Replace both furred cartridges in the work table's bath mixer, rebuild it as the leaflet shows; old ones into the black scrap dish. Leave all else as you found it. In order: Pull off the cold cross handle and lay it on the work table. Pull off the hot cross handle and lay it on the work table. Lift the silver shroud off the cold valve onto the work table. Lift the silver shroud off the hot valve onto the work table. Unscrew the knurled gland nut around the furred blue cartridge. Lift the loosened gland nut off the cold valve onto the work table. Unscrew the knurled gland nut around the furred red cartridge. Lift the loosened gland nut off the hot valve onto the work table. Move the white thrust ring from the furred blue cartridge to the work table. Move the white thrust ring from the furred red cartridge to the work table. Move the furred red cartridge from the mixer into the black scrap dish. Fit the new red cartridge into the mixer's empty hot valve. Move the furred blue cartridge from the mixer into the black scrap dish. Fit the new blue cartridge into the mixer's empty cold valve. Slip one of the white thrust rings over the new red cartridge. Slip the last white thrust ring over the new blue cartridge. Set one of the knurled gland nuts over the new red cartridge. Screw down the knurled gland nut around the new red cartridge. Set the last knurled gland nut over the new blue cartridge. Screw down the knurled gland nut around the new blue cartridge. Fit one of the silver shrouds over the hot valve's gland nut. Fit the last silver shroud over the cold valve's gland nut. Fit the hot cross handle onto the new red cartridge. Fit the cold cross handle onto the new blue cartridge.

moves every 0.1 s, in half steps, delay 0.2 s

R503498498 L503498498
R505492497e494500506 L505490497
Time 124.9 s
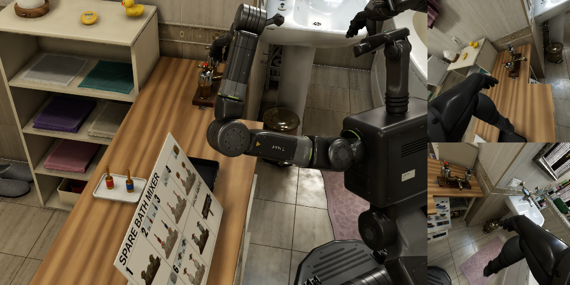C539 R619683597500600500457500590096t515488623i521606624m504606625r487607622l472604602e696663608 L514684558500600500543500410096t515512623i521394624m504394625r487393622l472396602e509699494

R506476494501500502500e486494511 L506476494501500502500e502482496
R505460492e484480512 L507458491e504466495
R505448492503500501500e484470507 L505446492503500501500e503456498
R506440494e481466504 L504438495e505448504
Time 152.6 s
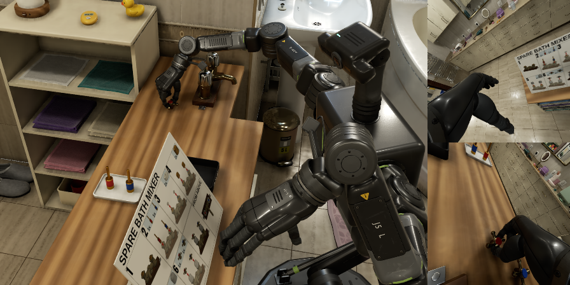C539 R461757613500600500421500438006t515532624i515561626m507545563r490542556l478541551e552692616 L517658373500600500599500515096t515512623i521394624m504394625r487393622l472396602e579673352

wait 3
Rt500507498i501493498
Rt500499500i500499500
Ri500501500
Rt500499500i500502500
Rt500499500i500502500
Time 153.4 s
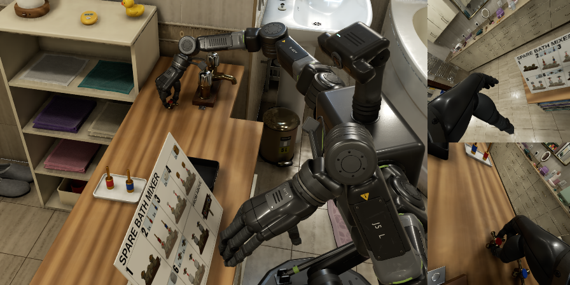C539 R461757613500600500421500438008t515530625i515562626m507545563r490542556l478541551e552692616 L517658373500600500599500515096t515512623i521394624m504394625r487393622l472396602e579673352

Rt500498500i499502500
Rt500492500i499508500m500499504r500500503l500500502
Rt500487500i500513500r500499503l500499503
Rt500484500i500516500m499499508r500498507l501498506
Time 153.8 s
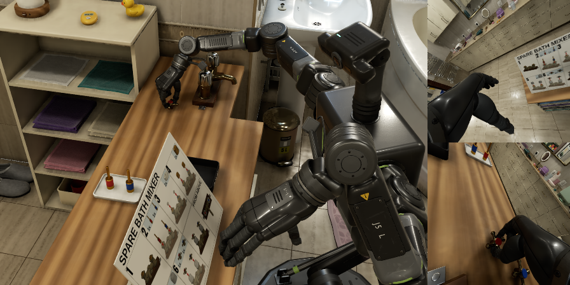C539 R461756613500600500421500438012t515528625i515564626m507545563r490542556l478541551e552692616 L517658373500600500599500515096t515512623i521394624m504394625r487393622l472396602e579673352

Rt500488500i500513500r500500504l500499504
Rm500500506r500500504l500500502
Rl500500502
Rr500500502
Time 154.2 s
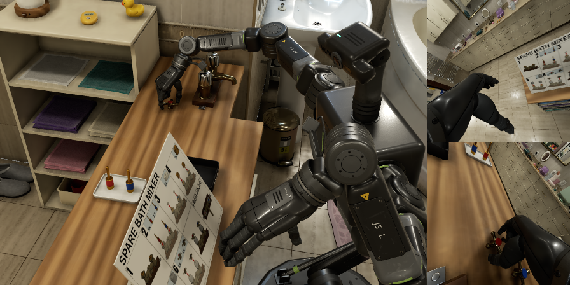C539 R461756613500600500421500438036t515511625i515582626m506543571r490541562l478540556e552692616 L517658373500600500599500515096t515512623i521394624m504394625r487393622l472396602e579673352

Rr500500502
Rl501500501
Rr500499501
R502490499r500499501l500500501
R503480501
R503460501
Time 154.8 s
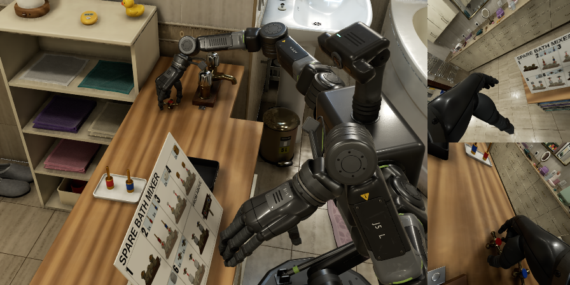C539 R461756613500600500421500438039t515510625i515584626m507543574r490541566l479540559e552692616 L517658373500600500599500515096t515512623i521394624m504394625r487393622l472396602e579673352

R503438501
R510428508500504500500
R524436525500510500500
R541446545500518500500
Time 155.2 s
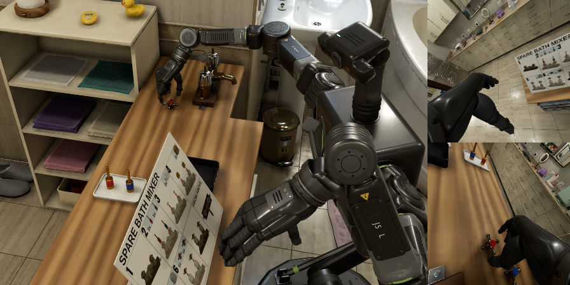C539 R462747613500600500421500439039t515510625i515584626m507543574r490540566l478540559e554692616 L517658373500600500599500515096t515512623i521394624m504394625r487393622l472396602e579673352

R554452563500524500500
R562454573500526500500
R565454573500528500500e551528507
R563456574500528500500e544530504
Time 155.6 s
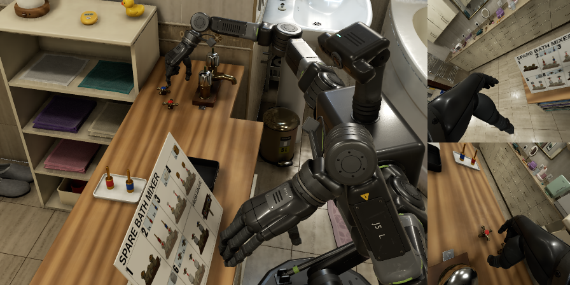C539 R471736624500600500413500450039t515510625i515584626m507543574r490540566l478540559e563694619 L517658373500600500599500515096t515512623i521394624m504394625r487393622l472396602e579673352

R564458576500528500500e537528504
R564458576501530497500
R566458575501530497500
R562462573502528499500
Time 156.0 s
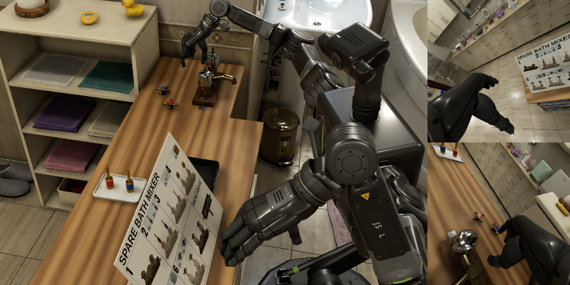C539 R484727641499600500405499470039t515510625i515584626m507543574r490540566l478540559e573700621 L517658373500600500599500515096t515512623i521394624m504394625r487393622l472396602e578673352

R557470569500526500500
R547486556502520499500
R532508539502514499500
R517530520502508499500
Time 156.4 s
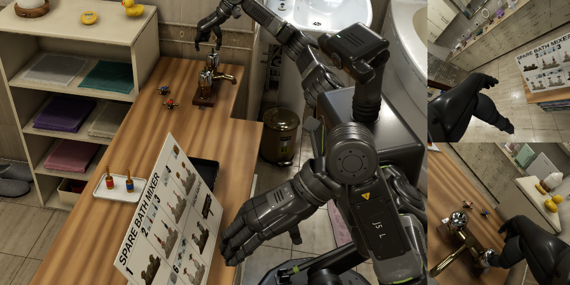C539 R497720656499600499401499489039t515510625i515584626m507543574r490540566l478540559e578702621 L517658373500600500599500515096t515512623i521394624m504394625r487393622l472396602e578673352

R506546506e515518498
R502548499e514522496
R499538498500500500500
R499522498
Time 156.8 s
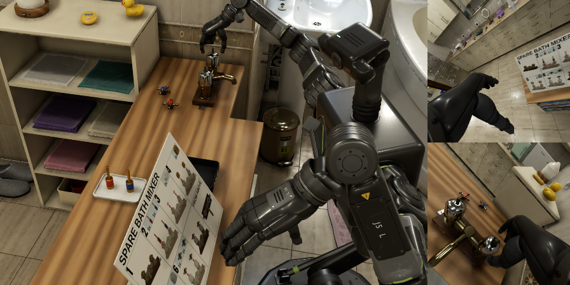C539 R500728660500600500400500495039t515510625i515584626m507543574r490540566l478540559e581705620 L517658373500600500599500515096t515512623i521394624m504394625r487393622l472396602e578673352

R499508498
hold
hold
hold
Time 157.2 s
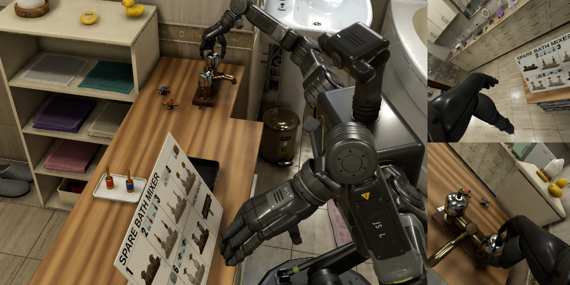C539 R500732660500600500400500495039t515510625i515584626m507543574r490540566l478540559e583707620 L517658373500600500599500515096t515512623i521394624m504394625r487393622l472396602e578673352

hold
hold
R498496497
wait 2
R499498498
hold
Rt500504500i501498500
hold
Rt500504500i500497500
Rt500503500i500496500
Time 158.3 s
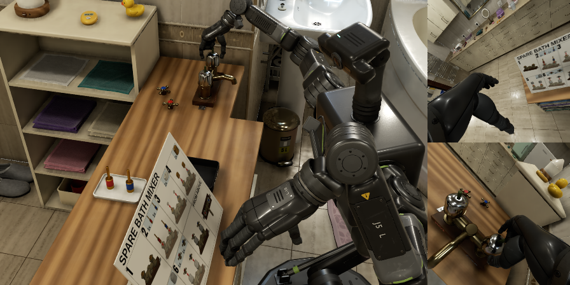C539 R500732660500600500400500495038t515511625i515583626m507543574r490540566l478540559e582707620 L517658373500600500599500515096t515512623i521394624m504394625r487393622l472396602e578673352

Rt500499500
Rt500498500i500495500
Ri500494500
Ri500494500
